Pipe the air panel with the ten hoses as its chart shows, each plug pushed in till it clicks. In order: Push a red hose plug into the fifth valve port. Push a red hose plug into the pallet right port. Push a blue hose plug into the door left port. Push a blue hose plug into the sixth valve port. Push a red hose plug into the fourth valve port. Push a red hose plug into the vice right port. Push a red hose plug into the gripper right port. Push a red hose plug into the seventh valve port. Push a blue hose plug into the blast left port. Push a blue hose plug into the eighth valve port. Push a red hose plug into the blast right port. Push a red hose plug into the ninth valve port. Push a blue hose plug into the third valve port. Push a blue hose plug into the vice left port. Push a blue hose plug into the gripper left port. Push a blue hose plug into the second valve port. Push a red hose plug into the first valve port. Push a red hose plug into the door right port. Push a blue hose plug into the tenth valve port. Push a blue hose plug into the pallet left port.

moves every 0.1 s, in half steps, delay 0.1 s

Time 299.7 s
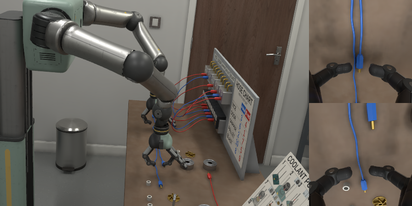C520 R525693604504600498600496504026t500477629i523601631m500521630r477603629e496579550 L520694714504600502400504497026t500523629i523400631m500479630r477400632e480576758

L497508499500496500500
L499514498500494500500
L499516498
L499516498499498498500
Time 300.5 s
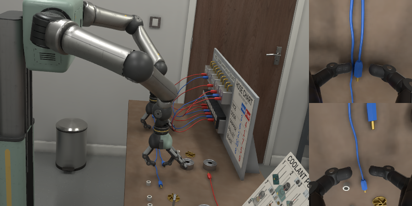C520 R525693604504600498600496504026t500477629i523601631m500521630r477603629e496579550 L519700714504600502400504493026t500523629i523400631m500479630r477400632e480581757

L473498498e498496504
L463498496
R497498499 L465498495
L470498497
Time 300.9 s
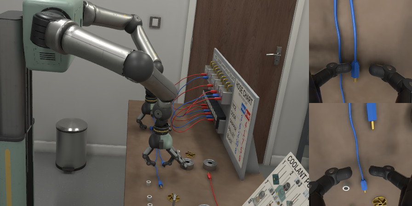C520 R525693604504600498600496504026t500477629i523601631m500521630r477603629e496578550 L513701713504600502400505493027t500523629i523400631m500479630r477400632e478580759

L483488499
L500476500
L509470499
L510476501
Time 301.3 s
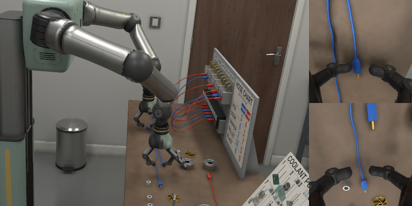C520 R525693604504600498600496504026t500477629i523601631m500521630r477603629e496578550 L512696713504600502400505493027t500523629i523400631m500479630r477400632e478578761

L504486500
L500494500
hold
hold
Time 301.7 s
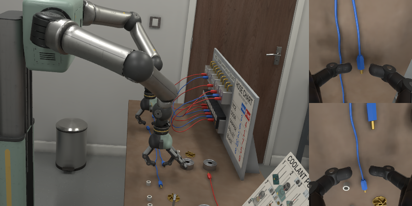C520 R525693604504600498600496504026t500477629i523601631m500521630r477603629e496578550 L513695713504600502400504493027t500523629i523400631m500479630r477400632e478577761

hold
L497500499
L498504501500494500500
L500510500500488500500
L500516500502484499500
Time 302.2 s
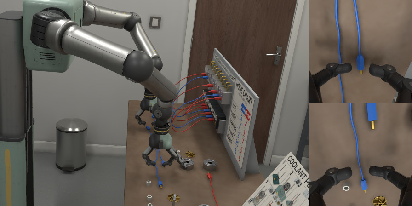C520 R525693604504600498600496504026t500477629i523601631m500521630r477603629e496578550 L513696714504600502401504488027t500523629i523400631m500479630r477400632e478578761

L500520500502482499500
L500520500500486500500
L500520500500492500500
L498522501
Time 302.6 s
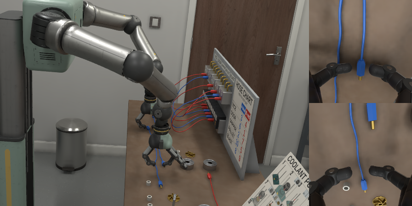C520 R525693604504600498600496504026t500477629i523601631m500521630r477603629e496578550 L513701714504600503402504478027t500523629i523400631m500479630r477400632e478582759

L500518500t500498500i500498498m500502500r500497497
L498510501t500496500m500505500
L498508501
L498504501i500497497m500504501
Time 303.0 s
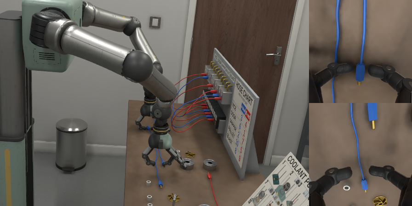C520 R524693604504600498600496504026t500477629i523601631m500521630r477603629e496578550 L513703714504600503402504478020t500520627i523401632m500482630r477401632e478583758

Lt500498502m500504501
Lt500498502m500504501
L498504501t500498502m500504501
Lt500497501m500505500
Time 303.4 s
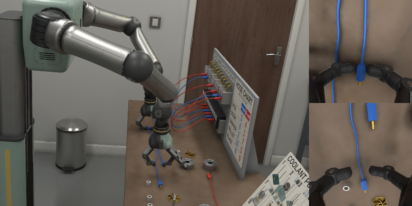C520 R525693604504600498600496504026t500477629i523601631m500521630r477603629e496578550 L513702714504600503403504478014t500518628i523401632m500486630r477401632e478583759

L498504501t500501501m500501500
Lt500495497i500498498m500511493r500498499
Lt500488493i500501501m500520486r500501501
L497502502t500485491i500504503m500524482r500505504
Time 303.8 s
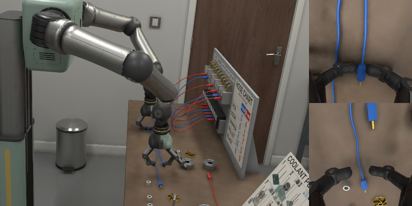C520 R525693604504600498600496504026t500477629i523601631m500521630r477603629e496578550 L513703714504600503403504478010t500517627i523402633m500489629r477400632e478583758

Li500506505m500522484r500506505
L497502502t500484491i500507505m500522486r500507505
L497504502t500483491m500521488r500507505
Li500506505
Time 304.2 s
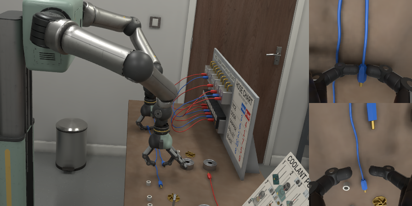C520 R525693604504600498600496504026t500477629i523601631m500521630r477603629e496578550 L514703714505600503403505478008t500516627i523404635m500491627r477405636e478583759

Li500507505m500522487r500507505
hold
hold
L494506501
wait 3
Lt500484489i500507504m500522487r500504503
hold
hold
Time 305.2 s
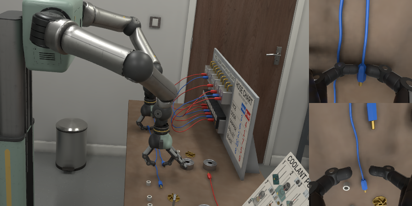C520 R525693604504600498600496504026t500477629i523601631m500521630r477603629e496578550 L514702714505600503403506478008t500516628i523406637m500490628r477407637e478583759

L494496501499500503500
L490492503
L488476512i500507504
L485458521i500507504m500522487
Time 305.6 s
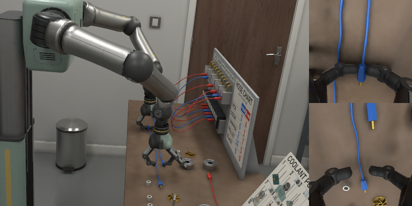C520 R525694604504600498600496504026t500477629i523601631m500521630r477603629e496578550 L513701714505600503403505478008t500516628i523411639m500490628r477410639e477582761

L485450537i500507504
L483454554t500483488i500507504
L484462563e462468541
L484470563
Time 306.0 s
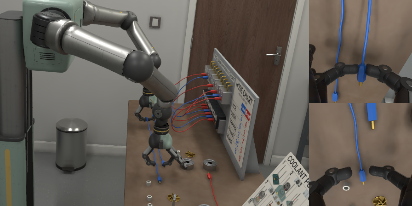C520 R525693604504600498600496504026t500477629i523601631m500521630r477603629e496578550 L510691724504600503403505478008t500516628i523419644m500490628r477411640e469575770

L489478544
L494488522
L497496507
hold
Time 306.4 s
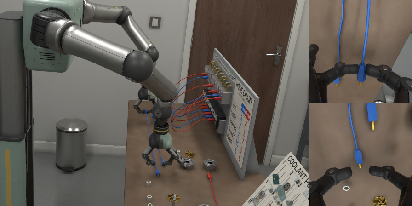C520 R525693604504600498600496504026t500477629i523601631m500521630r477603629e496578550 L508688732504600503403505478008t500516628i523421645m500490628r477411640e464573774

Li500501500m500521488
hold
hold
R497500499
R498508504500498500500
